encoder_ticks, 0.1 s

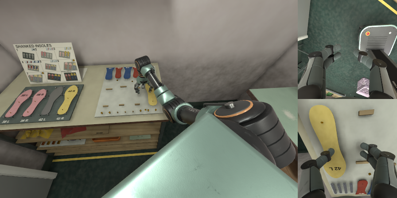R joints 33 14 75 12 -108 -60, 577 -340 903, 1 -1 -100, 55 83 0, 65, tips 0 -42 146, 12 40 146, -12 40 146. L joints -38 9 128 0 -92 89, 207 290 774, -3 12 -99, -11 -99 -12, 30, tips 0 24 145, 12 -23 147, -12 -23 147. Torso joints 758. Base. Head -36 52. Camera 113 -45 1512, 50 -36 -79, -59 -81 0
2428,2202,2904,2180,815,1363,65,0,-42,146,12,40,146,-12,40,146,1613,2150,3503,2049,1007,3065,30,0,24,145,12,-23,147,-12,-23,147,758,0,0,2048,1638,2640

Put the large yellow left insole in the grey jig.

2394,2267,2931,2246,814,1321,65,0,-41,146,12,39,146,-12,41,146,1614,2151,3503,2049,1006,3065,30,0,24,145,12,-23,146,-12,-23,146,758,0,0,2048,1638,2640
